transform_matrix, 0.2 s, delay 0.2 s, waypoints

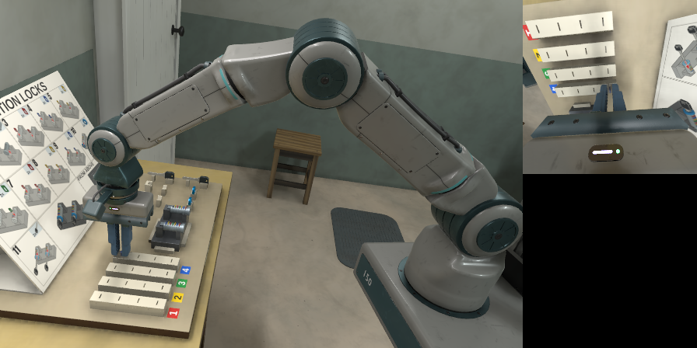R 654 -151 880, 0 0 -100, 98 -22 0, 9. Base. Camera 572 464 1390, -23 -85 -47, -97 19 14
matrix: 0.217 0.976 -0.002 0.654 0.976 -0.217 -0.003 -0.151 -0.004 -0.001 -1.000 0.880; gripper: 0.009
base: 0.000 0.000 0.000

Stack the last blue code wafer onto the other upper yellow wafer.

matrix: 0.213 0.977 -0.002 0.654 0.977 -0.213 -0.002 -0.150 -0.003 -0.001 -1.000 0.881; gripper: 0.000
